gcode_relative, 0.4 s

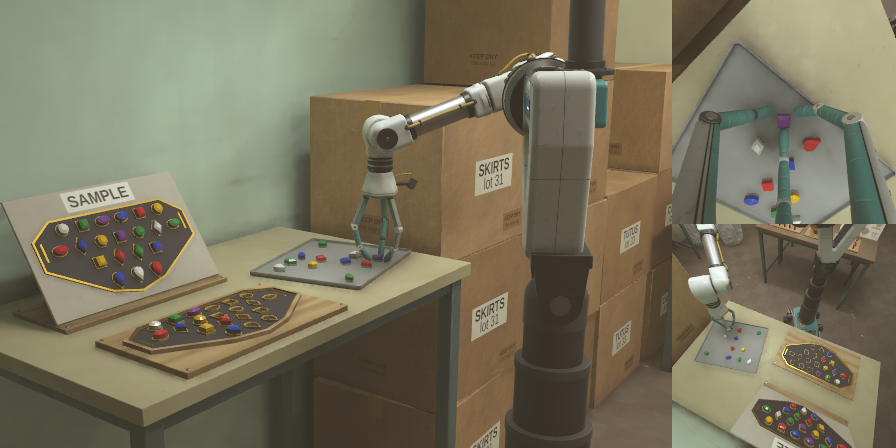R 346 -609 18, 0 0 -100, 12 99 0, 33, tips 0 -23 200, 20 11 200, -20 11 200. Base. Camera 156 1377 569, 14 -96 -23, -99 -15 0

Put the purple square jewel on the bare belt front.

G91 G1 X0.0 Y0.0 Z0.0 A0.0 B0.0 C0.0 S21.7
M100 (thumb) 0.0 8.1 -1.5
M100 (index) -6.7 -3.2 -1.3
M100 (middle) 6.4 -3.9 -2.1
